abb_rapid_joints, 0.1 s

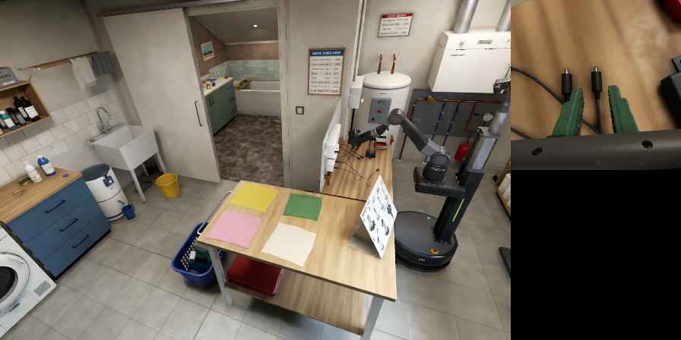R joints 6 58 67 -40 67 120, 645 -244 47, -16 -57 -80, -96 27 0, 27. Torso joints 456. Base. Camera 601 1948 1252, 37 -74 -56, -92 -39 -9
MoveAbsJ [6.0,58.4,67.2,-39.5,67.2,119.7], vmax, fine, tool0;
g_MoveTo 26.6;
Set_torso [455.6];
Set_base [0.0,0.0,0.0];

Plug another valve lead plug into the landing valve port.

MoveAbsJ [7.0,59.7,67.4,-39.4,66.0,120.4], vmax, fine, tool0;
Set_base [0.1,0.0,0.0];
